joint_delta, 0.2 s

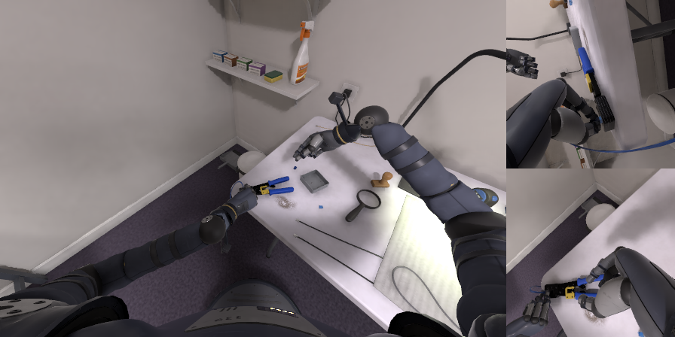R joints 52 46 -44 99 84 -76 65, 538 -132 913, -35 71 -61, 87 0 -50, 11, tips 15 28 125, 16 65 126, 6 44 74, -10 40 66, -21 39 60. L joints 15 34 -59 122 -21 -47 -14, 477 51 773, 86 18 -47, -23 97 -5, 0, tips 15 -37 124, 17 -52 126, 6 -43 67, -9 -40 59, -21 -39 53. Torso joints 616. Base. Head 2 50. Camera 128 3 1324, 65 3 -76, 4 -100 0

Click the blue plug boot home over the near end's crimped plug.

R500500500500500500500501t500500500i500500500m499500500r500500500l500500500 Lt502482493i503518493m500500498r499499499l500499499 B500500500
